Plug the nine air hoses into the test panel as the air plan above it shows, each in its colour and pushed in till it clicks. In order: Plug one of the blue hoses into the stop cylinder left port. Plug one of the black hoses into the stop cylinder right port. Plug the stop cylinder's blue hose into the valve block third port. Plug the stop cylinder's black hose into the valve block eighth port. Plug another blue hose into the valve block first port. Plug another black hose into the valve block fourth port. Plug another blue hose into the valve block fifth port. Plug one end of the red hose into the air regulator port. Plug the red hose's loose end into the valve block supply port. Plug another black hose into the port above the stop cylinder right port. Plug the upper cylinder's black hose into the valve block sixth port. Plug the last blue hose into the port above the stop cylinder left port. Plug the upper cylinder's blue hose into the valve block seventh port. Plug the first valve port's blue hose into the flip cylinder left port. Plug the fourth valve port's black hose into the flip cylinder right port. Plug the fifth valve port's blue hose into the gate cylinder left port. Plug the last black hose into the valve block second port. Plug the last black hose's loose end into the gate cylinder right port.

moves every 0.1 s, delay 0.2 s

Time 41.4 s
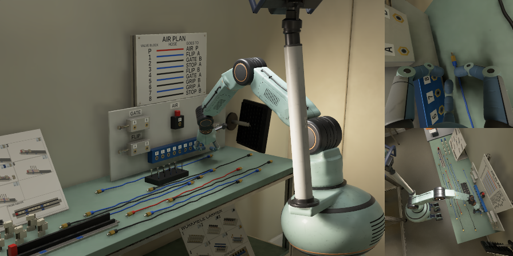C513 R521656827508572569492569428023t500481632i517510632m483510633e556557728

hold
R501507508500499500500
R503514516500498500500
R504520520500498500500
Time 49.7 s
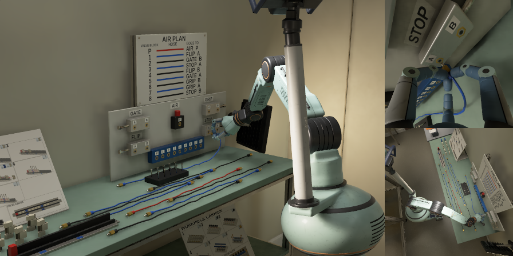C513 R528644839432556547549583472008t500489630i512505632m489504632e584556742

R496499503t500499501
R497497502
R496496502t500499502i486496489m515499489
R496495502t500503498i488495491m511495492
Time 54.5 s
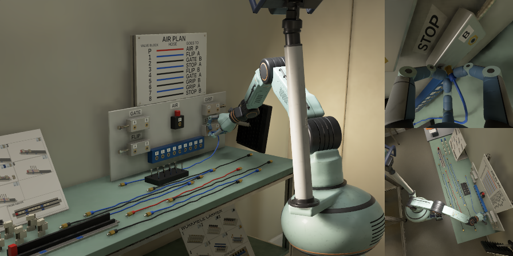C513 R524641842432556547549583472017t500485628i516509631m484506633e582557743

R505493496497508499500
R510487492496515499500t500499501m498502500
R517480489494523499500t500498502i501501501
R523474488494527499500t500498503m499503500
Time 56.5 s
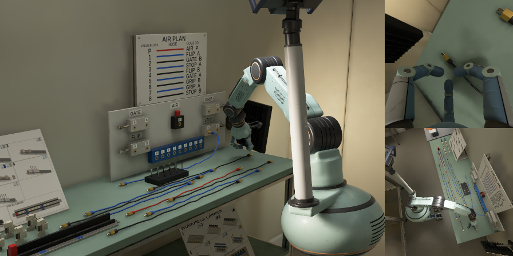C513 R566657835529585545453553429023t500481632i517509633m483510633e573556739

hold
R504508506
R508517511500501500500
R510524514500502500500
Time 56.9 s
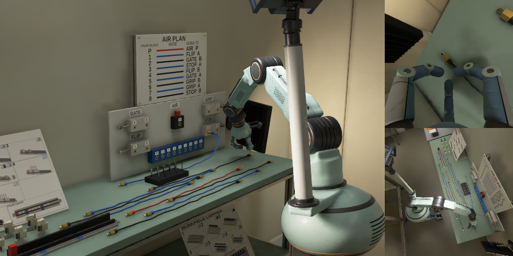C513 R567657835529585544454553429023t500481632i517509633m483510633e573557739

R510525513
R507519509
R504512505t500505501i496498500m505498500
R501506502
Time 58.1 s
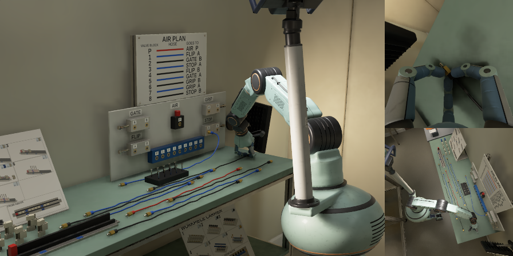C513 R571669841530585544452553430013t500483632i513506632m489505632e574568745

R496481495i494498497m505499497
R496479495t500501499m506498496
R497484496t500502499i493497496
R499491498i492497495m507498495
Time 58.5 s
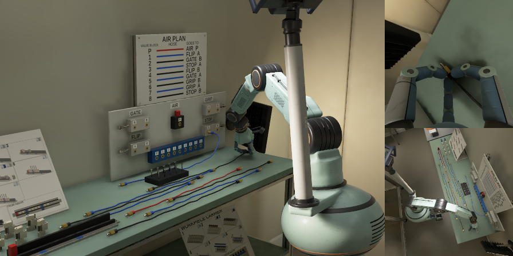C513 R570663840530585544452553430011t500487630i513506632m488505632e574564744

Rm508498495
R500499500t500502499i491497494m509497494
Ri490497493m510497493
R500498500t500502499i489496493m511497493
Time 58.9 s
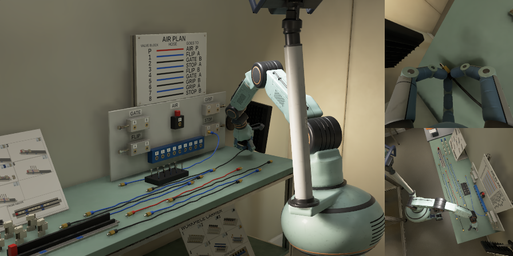C513 R570660839530585544452553430010t500488630i512505632m488504632e574561742

R500489500502495500500t500502499i488496492m512497492
R499477500505490499500t500503499m512496491
R497466500507485499500i487496491m513496491
R495459501509480500500t500503499i488495492m512496492
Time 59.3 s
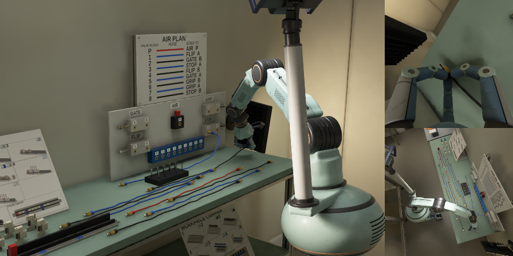C513 R570657839528584547456555429009t500489629i512505632m488504632e575559741

R493456502510478500500
R491457502510478500500
R490457503510478500500i488495491
R489458503511479500500
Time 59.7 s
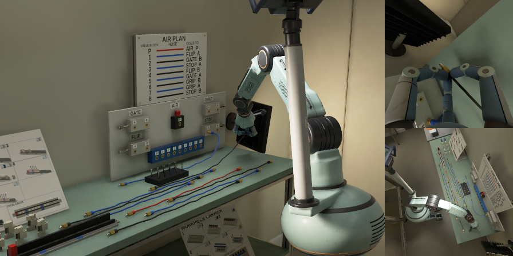C513 R567639840512576564478565427008t500490628i512505632m489504632e579545733

R489462504511479500500
R489468504509478500500
R488476504508477499500
R488484506508477499500
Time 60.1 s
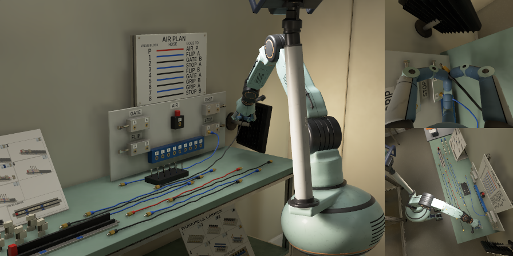C513 R561621842490565575501576435008t500490628i512505632m489504632e584535724

R486497506506477499500
R486510507504476498500
R484525507503475498500
R484536507501476499500
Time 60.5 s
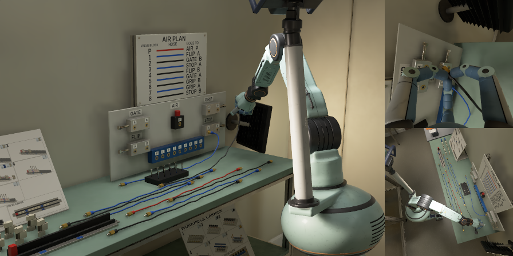C513 R554617844465558574524582447008t500490628i512505632m489504632e588533725

R484543508501476499500
R484545510501478500500
R485540511501483501500
R487533511501488501500
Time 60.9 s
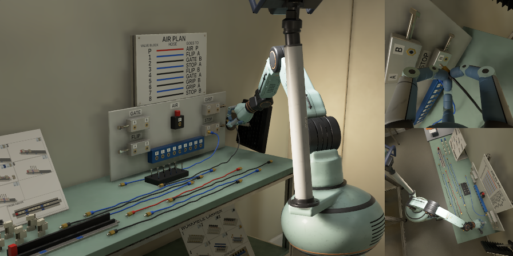C513 R547632846443558558543581461007t500490628i512505632m489504632e590545737

R489521510502492500500
R491510508502495500500
R495503504502498501500
hold
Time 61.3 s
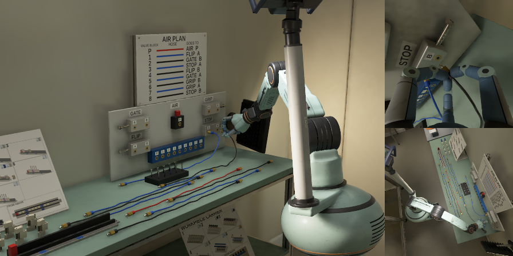C513 R541644851434557548549582470008t500490628i512505632m489504632e590561747

hold
hold
hold
hold
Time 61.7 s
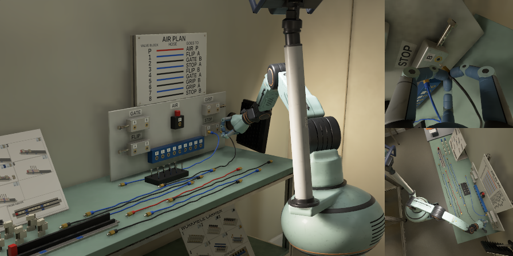C513 R540644851433556549548583472008t500490628i512505632m489504632e590563748

hold
hold
hold
R499500502
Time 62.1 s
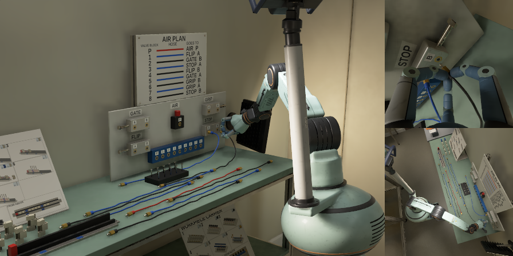C513 R540644851433556549548583471008t500490628i512505632m489504632e590563748

R499500503499501500500i487496490m512496491
R498500503499502500500
R498500503
R496500504
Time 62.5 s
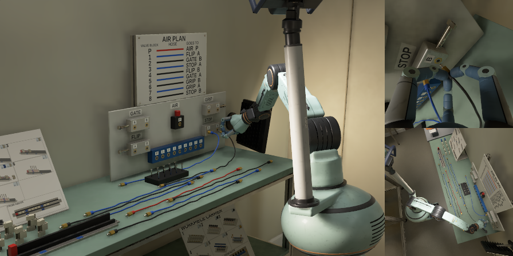C513 R540644852433556549548583470008t500490628i512505632m489504632e590564748

R495500505
R495499504
R496496503t500501500
R497495502
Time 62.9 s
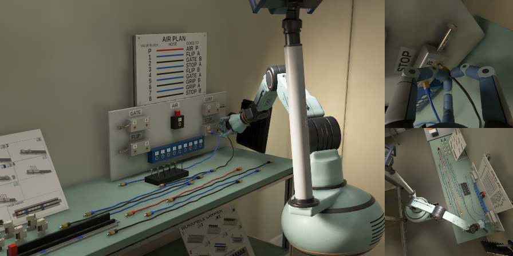C513 R538644854434556549548583470007t500490628i512505632m489504632e589565749

R497494501
R496493502
R496494502
R497496502
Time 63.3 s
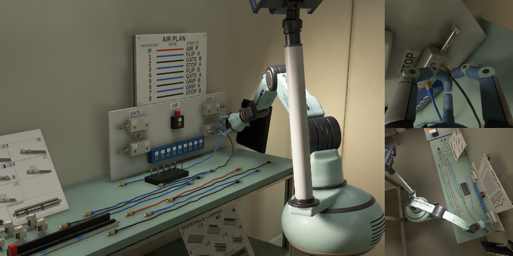C513 R538643854434556549548583470007t500491628i511506631m488504632e589565749

Rt500500501i488495492
hold
hold
hold
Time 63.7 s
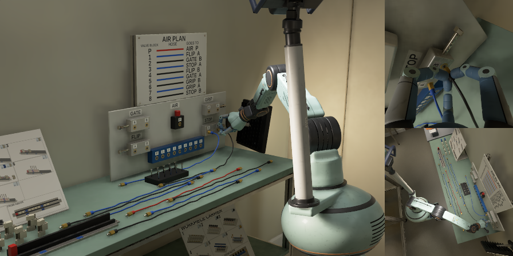C513 R537642854434556549548582470007t500491628i511506631m488504632e588565748

hold
hold
hold
hold
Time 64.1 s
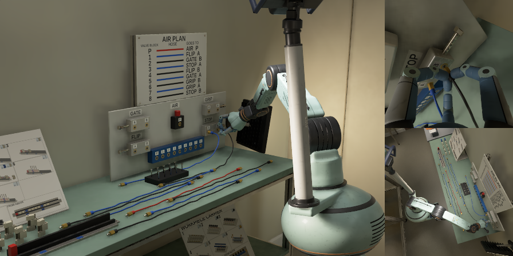C513 R537642854434556549548582470007t500491628i511506631m488504632e588565748

Rm513497491
R497498501t500504498i483492486m518494485
Rt500506497i481490484m521492482
R496498502t500507496i480490483m521492481
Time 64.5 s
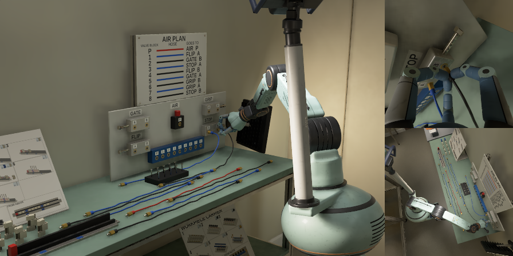C513 R537642854434556549548582470007t500491628i511506631m488504632e588565748

R495498503
R493499504
R491499505t500506497
R488499508t500505497
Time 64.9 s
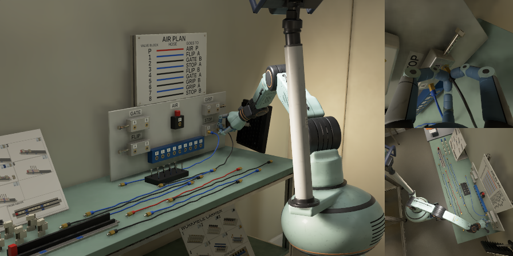C513 R537641855434556549548582470007t500492628i512506631m488505632e588565748

R486499509
R487500509t500506496i481489483m520490483
R488500508
R491500505
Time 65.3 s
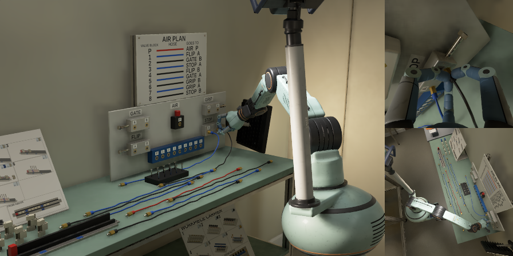C513 R535641856434556550547583470006t500494627i512507631m489506631e588567749

R497501500
R499501498
R499500498
hold
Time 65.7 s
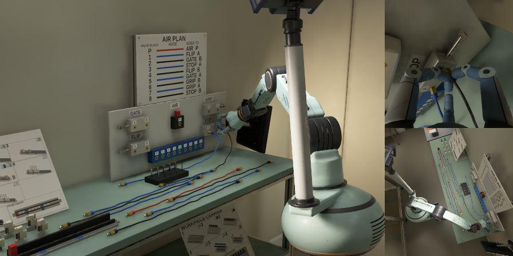C513 R536641856433556550547583470006t500494627i512507631m489506631e588566749

hold
hold
hold
hold
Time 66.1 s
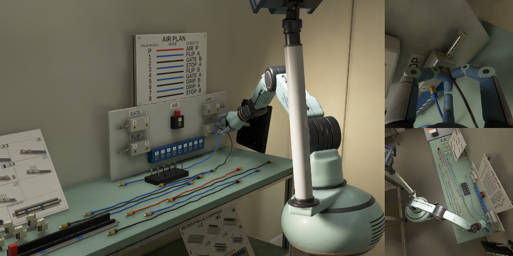C513 R536641856434556550547583470006t500493627i512506632m489505632e588566749

R500500500500500500500
hold
hold
hold
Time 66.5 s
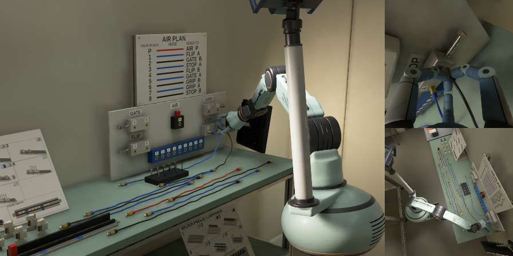C513 R536641856434556550547583470006t500493627i512506632m489505632e588566749

Rt500504498i487494491m513494491
R499499499t500501500i498499499m503499499
Rt500498500i501501500m499501500
Rt500496500i503502500m497502500
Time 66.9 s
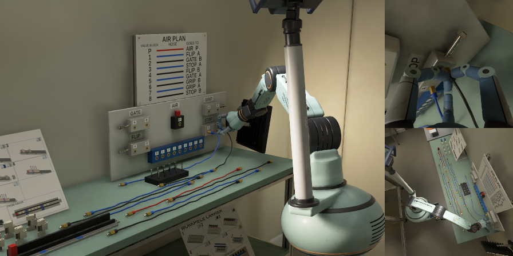C513 R536641856434556550547583470006t500492627i512506632m489505632e588566749

Rt500493501i505503500m495504500
R499500500t500490504i505504500m495505500
Rt500488505i503503500m497504500
Rt500489505
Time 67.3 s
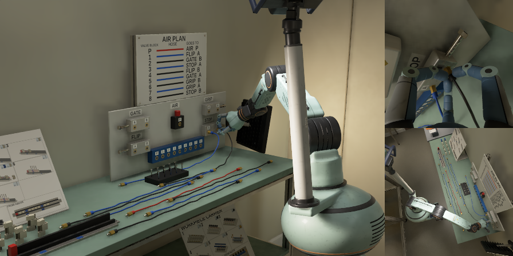C513 R536641855434556550547583470014t500489627i515508632m485507632e588566749

Rt500490505
Rt500492506i499500501
R500499500498502500500
R502496497495507503500
